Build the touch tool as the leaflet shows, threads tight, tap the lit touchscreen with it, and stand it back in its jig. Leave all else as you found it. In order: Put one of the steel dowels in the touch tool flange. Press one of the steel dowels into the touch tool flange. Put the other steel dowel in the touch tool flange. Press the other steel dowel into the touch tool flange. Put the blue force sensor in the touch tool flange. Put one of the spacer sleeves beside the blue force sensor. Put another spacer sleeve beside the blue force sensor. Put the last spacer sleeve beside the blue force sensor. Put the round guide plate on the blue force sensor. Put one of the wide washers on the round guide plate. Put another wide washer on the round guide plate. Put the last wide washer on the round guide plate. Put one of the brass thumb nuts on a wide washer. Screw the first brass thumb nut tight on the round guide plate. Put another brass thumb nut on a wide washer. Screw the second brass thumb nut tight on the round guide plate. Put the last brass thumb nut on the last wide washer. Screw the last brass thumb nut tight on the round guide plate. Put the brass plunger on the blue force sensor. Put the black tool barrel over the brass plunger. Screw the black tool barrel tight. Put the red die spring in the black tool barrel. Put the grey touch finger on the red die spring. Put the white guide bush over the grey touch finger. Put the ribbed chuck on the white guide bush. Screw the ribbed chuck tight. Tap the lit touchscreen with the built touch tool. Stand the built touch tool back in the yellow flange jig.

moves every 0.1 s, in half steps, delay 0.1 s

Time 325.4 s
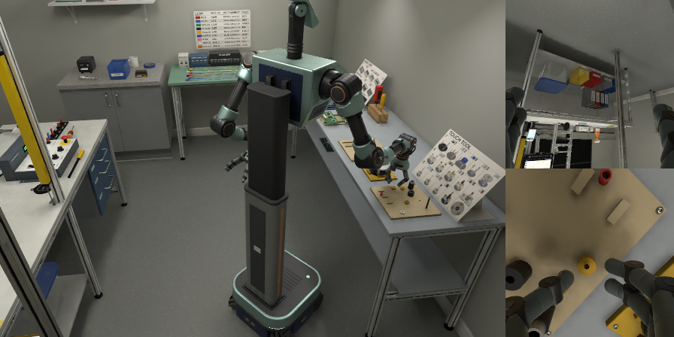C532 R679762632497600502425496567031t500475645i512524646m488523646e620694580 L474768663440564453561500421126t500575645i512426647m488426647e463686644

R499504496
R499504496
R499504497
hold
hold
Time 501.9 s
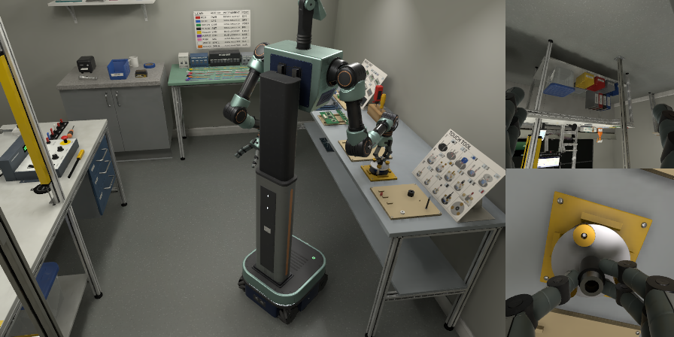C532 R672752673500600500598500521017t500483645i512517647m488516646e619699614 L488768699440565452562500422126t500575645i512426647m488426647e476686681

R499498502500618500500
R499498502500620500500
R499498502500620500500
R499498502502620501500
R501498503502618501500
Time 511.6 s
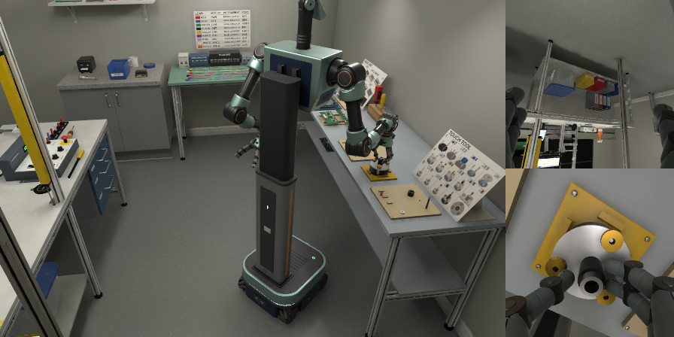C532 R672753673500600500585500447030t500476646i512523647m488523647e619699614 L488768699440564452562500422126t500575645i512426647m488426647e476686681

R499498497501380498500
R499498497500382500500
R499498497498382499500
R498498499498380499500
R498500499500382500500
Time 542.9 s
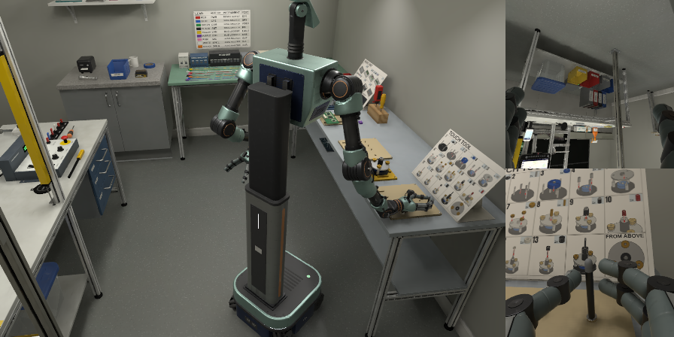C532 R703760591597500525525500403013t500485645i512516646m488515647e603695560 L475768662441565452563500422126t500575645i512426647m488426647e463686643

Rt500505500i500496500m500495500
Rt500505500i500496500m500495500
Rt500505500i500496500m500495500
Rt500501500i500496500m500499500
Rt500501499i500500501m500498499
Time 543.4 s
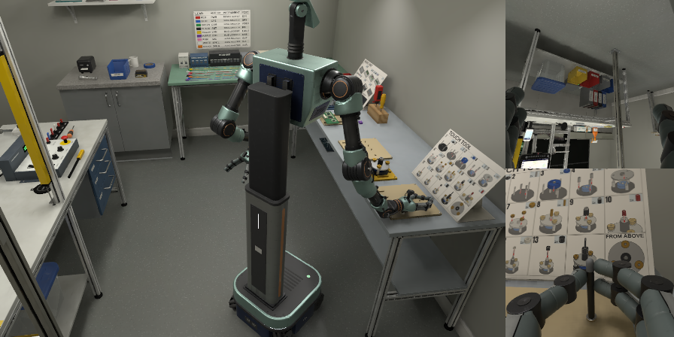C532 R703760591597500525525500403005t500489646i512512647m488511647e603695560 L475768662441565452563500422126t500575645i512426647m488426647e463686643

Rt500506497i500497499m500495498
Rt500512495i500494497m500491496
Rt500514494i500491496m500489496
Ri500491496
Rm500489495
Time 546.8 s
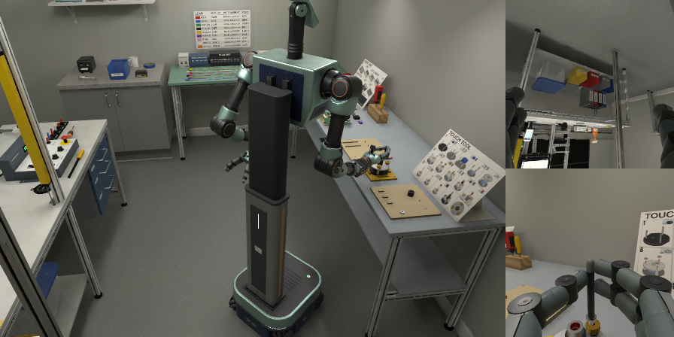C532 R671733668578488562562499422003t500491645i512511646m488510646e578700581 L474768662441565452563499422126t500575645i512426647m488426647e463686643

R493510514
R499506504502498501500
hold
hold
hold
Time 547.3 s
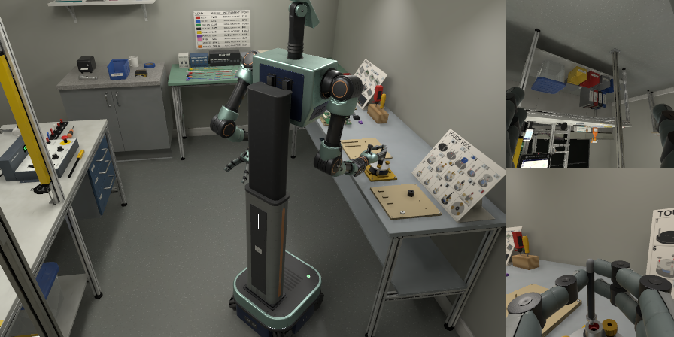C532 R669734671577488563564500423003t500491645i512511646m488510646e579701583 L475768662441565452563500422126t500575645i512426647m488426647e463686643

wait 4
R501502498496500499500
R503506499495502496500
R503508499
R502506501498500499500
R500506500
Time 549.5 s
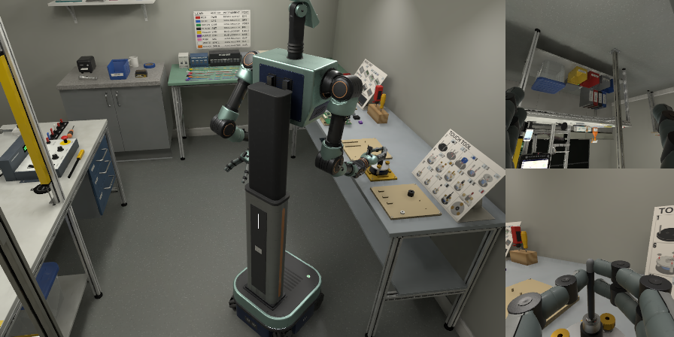C532 R670737671577489563563497423003t500491645i512511646m488510646e580701585 L475768662441565452563500422126t500575645i512426647m488426647e463686643

R498502499
hold
R501500498499500504500
R504498501495500507500
R506498502490500511500t500511495i500489495
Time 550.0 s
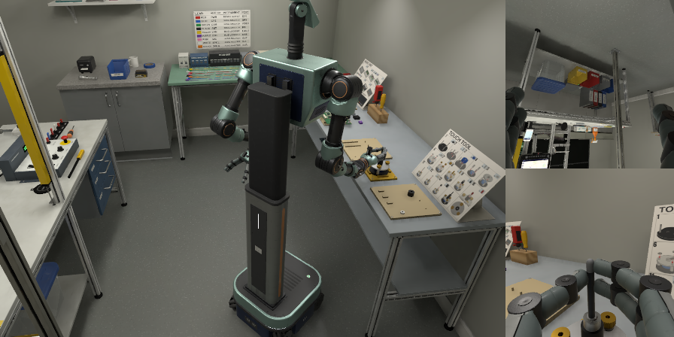C532 R670738671577491563563497423003t500491645i512511646m488510646e580701584 L475768662441565452563500422126t500575645i512426647m488426647e463686643

R505498504489500513500t500509496i500492496m500492497
R503498503492500510500t500503499i500497499m500497499
Rt500499500i500501500m500501500
Rt500498500i500502500m500502500
Rt500497500i500504500m500503500
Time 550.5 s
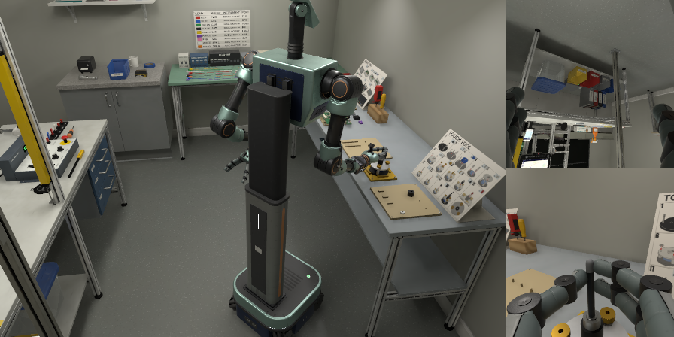C532 R671738672577500564564497423005t500489646i512512646m488511647e578701583 L475768662441565452563500422126t500575645i512426647m488426647e463686643

Rt500496500i500505500m500504500
Rt500491500i500508501m500508500
Ri500505501
hold
Ri500501500
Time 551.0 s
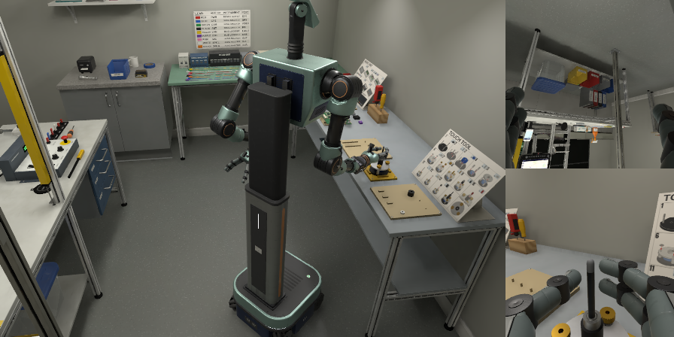C532 R671738672577500564564497423022t500480646i512519647m488519647e578701583 L475768662441565452563500422126t500575645i512426647m488426647e463686643

hold
hold
R489496490499498508500
R479494476496494518500t500496500i500504500m500503500
R472494452488488523500
R473496431480482523500t500497500m500503500
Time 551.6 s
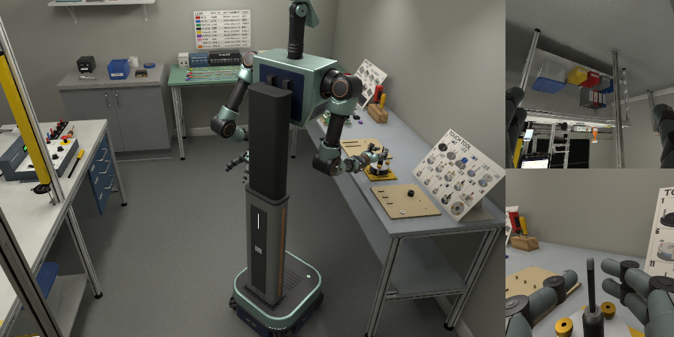C532 R667738667574511567567501426028t500476646i512522647m488522647e575699575 L475768662441564452563499422126t500575645i512426647m488426647e463686643

R486502413466474514500
R502508397456466504500
R512512392448462499500
R514514393442460497500
R514514397438458496500
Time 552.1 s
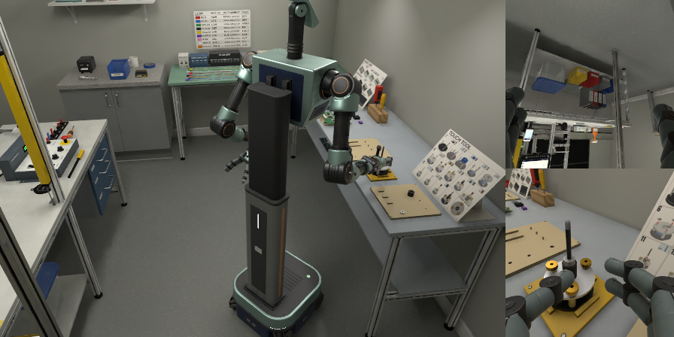C532 R666740645554539574584482448031t500475646i512523647m488523647e591686541 L474768662441565452563500422126t500575645i512426647m488426647e463686643

R513514401438460496500
R511512400436460497500
R513514396430464499500
R513516390427468502500
R512518392432478506500
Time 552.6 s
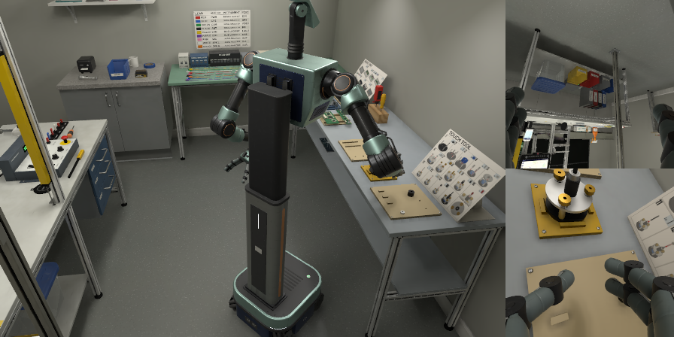C532 R669745617532578554593464497031t500475646i512523647m488523647e624655524 L475768662441564452563500422126t500575645i512426647m488426647e463686643

R511518400442490509500
R509522412456506512500
R508526429469522515500
R507536443479536518500
R506544453485544520500
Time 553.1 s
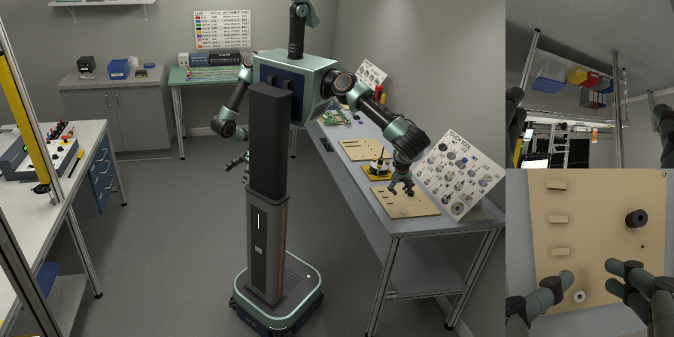C532 R672752593522596518597476508031t500475646i512523647m488523647e630650526 L475768662441564452563500422126t500575645i512426647m488426647e463686643

R504550459487550525500
R505550461488548528500
R503542472489540526500
R502528482492528518500
R501514490495516509500
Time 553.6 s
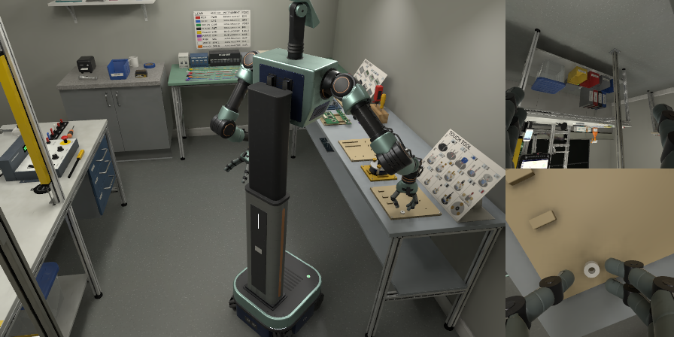C532 R673764583504600502596497471031t500475646i512523647m488523647e623668532 L475768662441565452563500422126t500575645i512426647m488426647e463686643

hold
R498498499500502500500
hold
hold
hold
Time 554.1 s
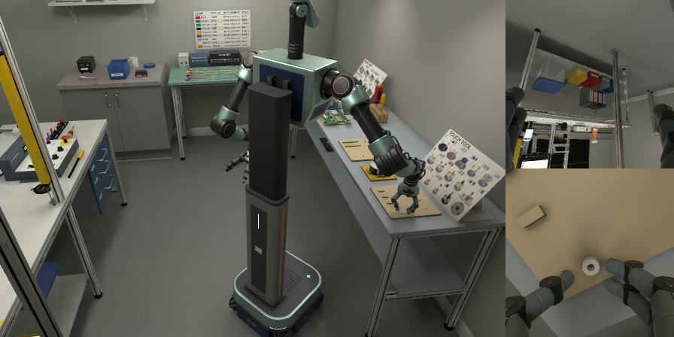C532 R673765582501600501594499466031t500475646i512523647m488523647e623668533 L475768662441565452563500422126t500575645i512426647m488426647e463686643

hold
R499498502
R499498504
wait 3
R499506502497500501500
R501514504
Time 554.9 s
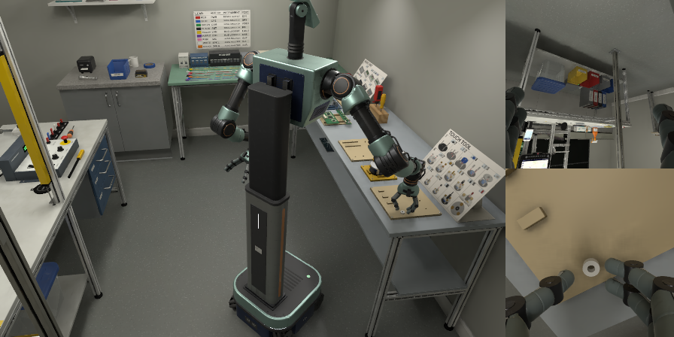C532 R673766583501600500594499466031t500475646i512523647m488523647e623670534 L475768662441565452563500422126t500575645i512426647m488426647e463686643

R501518504499498502500
R499514504
R497508501
hold
hold
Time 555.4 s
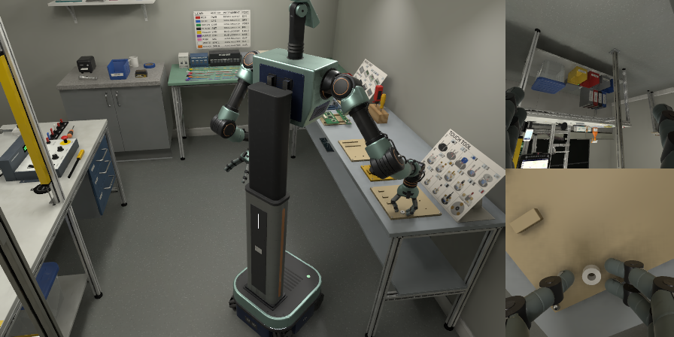C532 R673769583500600500594500467031t500476646i512523647m488523647e621673536 L475768662441565452563500422126t500575645i512426647m488426647e463686643

Rt500505500i500496500m500496500
Ri500495500m500495500
Rt500505500i500495500m500495500
Rt500505500i500495500m500495500
Rt500505500i500495500m500495500
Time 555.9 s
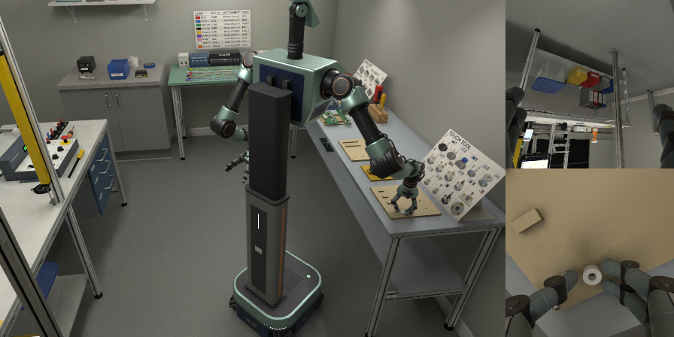C532 R673769583500600500594500467019t500481646i512518647m488518647e621673536 L475768662441565452563500422126t500575645i512426647m488426647e463686643

Rt500505500i500495500m500495500
Rt500505500i500495500m500495500
Rt500505500i500495500m500495500
Rt500505500i500495500m500495500
Rt500502499i500499499m500498499
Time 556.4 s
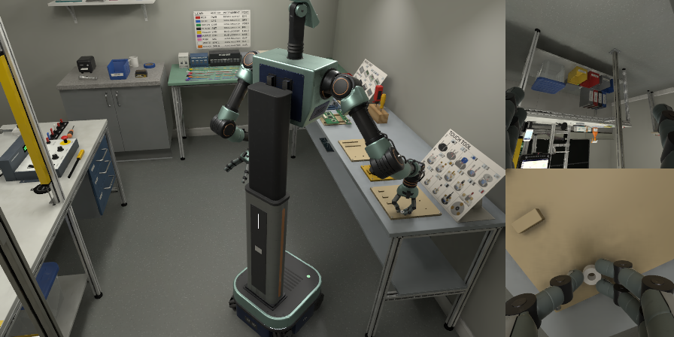C532 R673769583500600500594500467010t500485646i512513647m488513647e621673536 L475768662441565452563500422126t500575645i512426647m488426647e463686643

Rt500505497i500497498m500496498
Rt500508496i500494497m500494497
Rt500509496
Ri500494498m500494498
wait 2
R499488502
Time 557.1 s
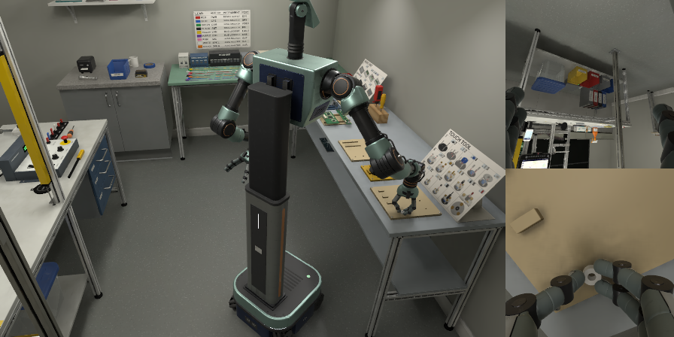C532 R673769583500600500594500467008t500487645i512512646m488512646e621673536 L475768662441565452563500422126t500575645i512426647m488426647e463686643

R499476508
R499462534500502500500
R497452564
R497442594
R498436616500502500500
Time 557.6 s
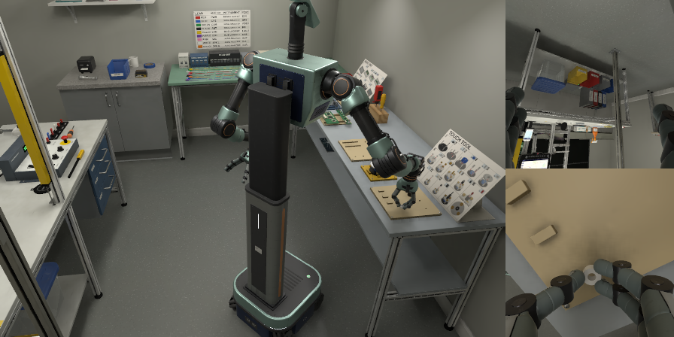C532 R673761592500600500594500466008t500487645i512512646m488512646e623675539 L475768662440565452563500422126t500575645i512426647m488426647e463686643

R498434628
R497436630500502500500
R497438630500502500500
R497438630500502500500
R498440628498502499500
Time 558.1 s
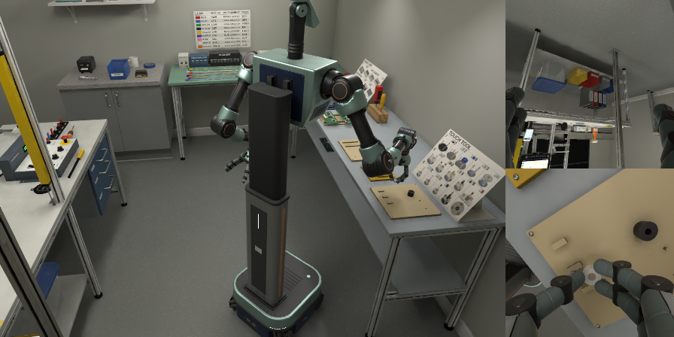C532 R672744625500600500593500465008t500487645i512512646m488512646e621692568 L475768662440565452562500422126t500575645i512426647m488426647e463686643

R498444628498504499500
R497444632
R497448626500502500500
R497454613
R497464594500502500500
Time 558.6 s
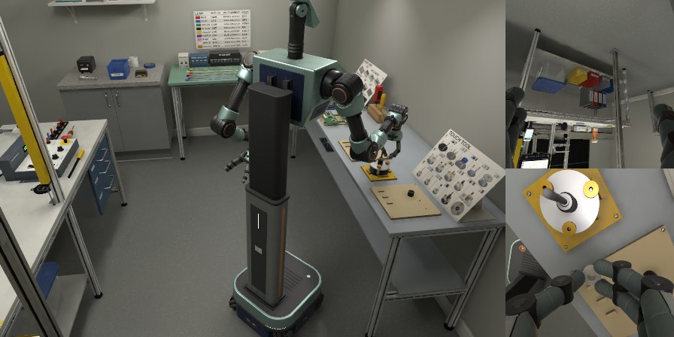C532 R672729661500600499593500462008t500487645i512512646m488512646e619693606 L475768662440564452562500422126t500575645i512426647m488426647e463686643

R499478565
R499486546
R498496525
R499500516
hold
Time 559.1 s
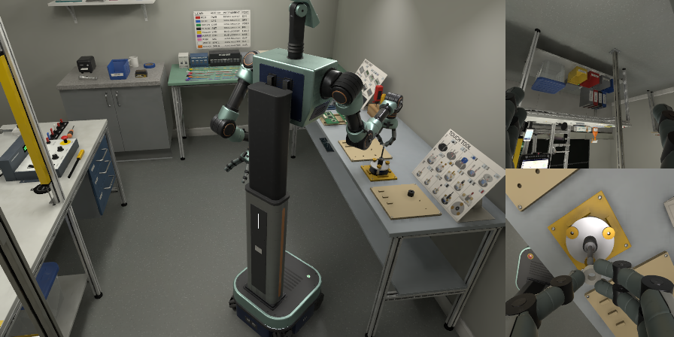C532 R671727672500600499592500462008t500487645i512512646m488512646e619689618 L475768662441564452563500422126t500575645i512426647m488426647e463686643

hold
hold
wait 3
R499498496
hold
hold
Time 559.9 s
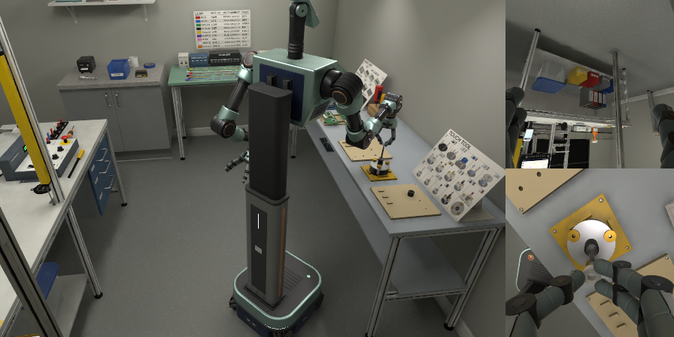C532 R672727673500600499592500462008t500487645i512512646m488512646e619689618 L475768662441564452563500422126t500575645i512426647m488426647e463686643

hold
R500502500
R501504503498500499500
R499504502
R500504500
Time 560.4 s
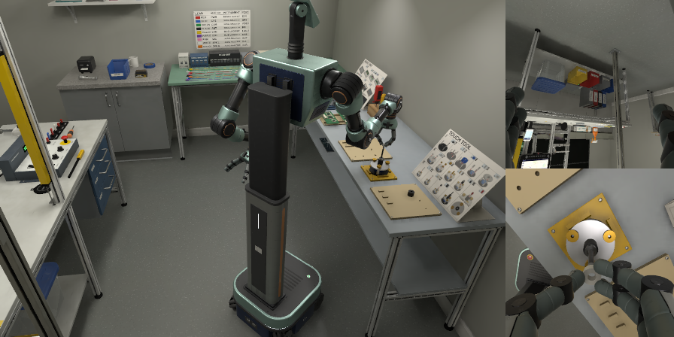C532 R672728673500600499592499462008t500487645i512512646m488512646e619689618 L475768662441564452563500422126t500575645i512426647m488426647e463686643

R499508497
R499514497
R499526497
R499538497
R499546497
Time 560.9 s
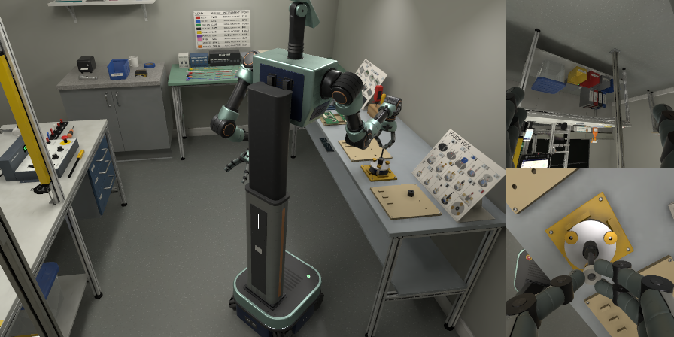C532 R672733673500600499592499462008t500487645i512512646m488512646e618690617 L475768662441564452563500422126t500575645i512426647m488426647e463686643

R499548497
R499548497
R499544497
R499532497
R498518499
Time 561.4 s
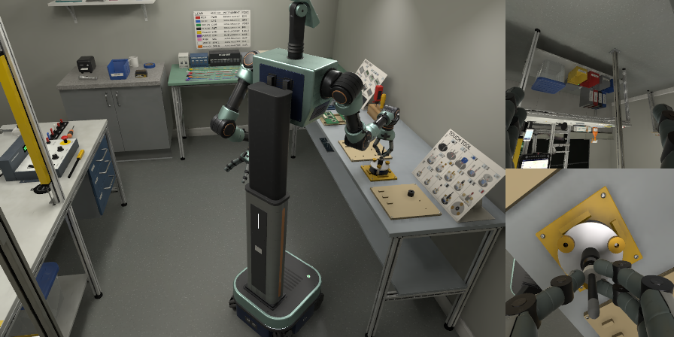C532 R672745673500600498592500462008t500487645i512512646m488512646e617691616 L475768662441564452563500422126t500575645i512426647m488426647e463686643

hold
R498500499
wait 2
Rt500504499i500497499m500497499
Rt500501500i500499500m500499500
Rt500498500i500502500m500502500
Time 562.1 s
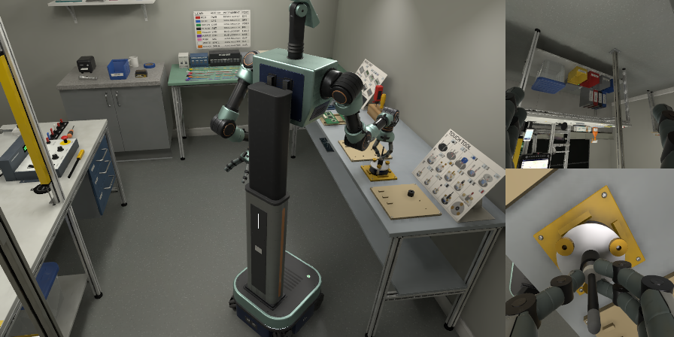C532 R672746673500600499592499462009t500486645i512512646m488513647e617691616 L475768662441564452563500422126t500575645i512426647m488426647e463686643

Rt500497500i500503500m500503500
Rt500496500i500504500m500504500
Rt500494500i500506500m500506500
Rt500496500
Rt500497500i500504500m500504500
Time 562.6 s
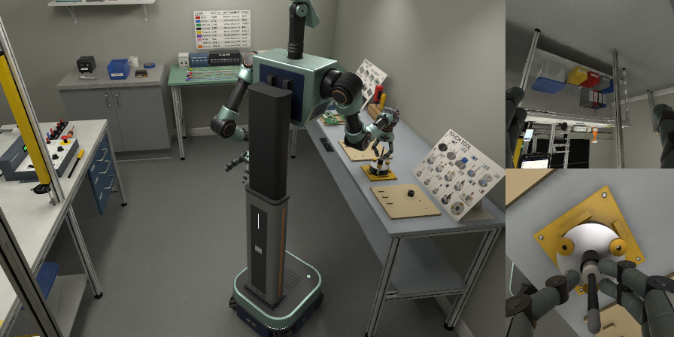C532 R672746673500600499592499462022t500480646i512518646m488518647e617691616 L475768662441564452563500422126t500575645i512426647m488426647e463686643

hold
hold
R499490497
R499476497
R499452497
R498426499
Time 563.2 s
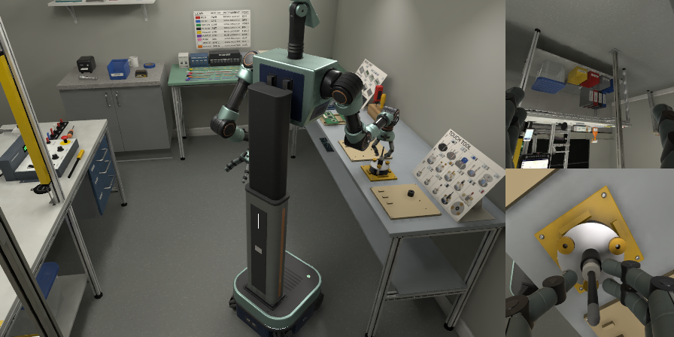C532 R672743673500600499592499462025t500479646i512520647m488520647e617691616 L475768662441564452563500422126t500575645i512426647m488426647e463686643

R499420497t500492500i500508500m500508500
R500436494499498502500
R508466475499488502500i500507500
R521496450500474500500
R532524420500460500500
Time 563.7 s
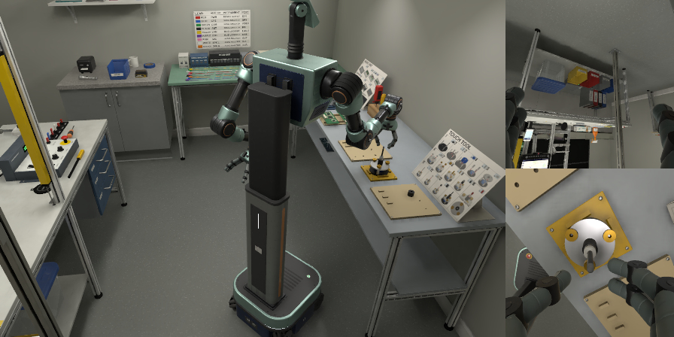C532 R673729670500600499594500467039t500471646i512528647m488528647e621690614 L475768662441564452563499422126t500575645i512426647m488426647e463686643

R542544398500448500500
R547558383500438500500
R549564382500436500500
R549566384500438500500
R549570384500438500500
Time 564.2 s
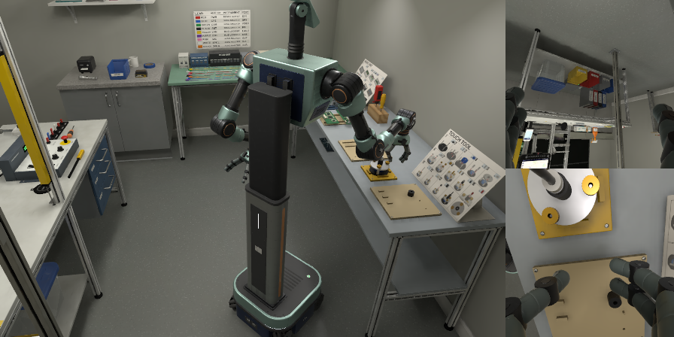C532 R685742643501600499599500516041t500471646i512528647m488528647e628691588 L475768662441564452563500422126t500575645i512426647m488426647e463686643

R542566396500444500500
R535560411500452500500
R528548431500462500500
R519538452500474500500
R510524472501484498500
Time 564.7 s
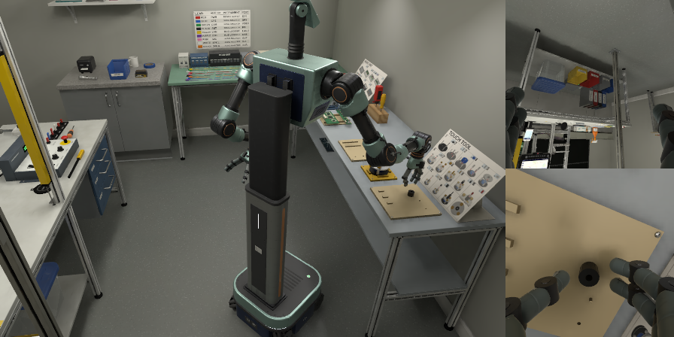C532 R695759620500600499582501557041t500471646i512528647m488528647e632688575 L475768662441564452563500422126t500575645i512426647m488426647e463686643

R503516486501492498500
R500510494500496500500
R499504497500498500500
hold
hold
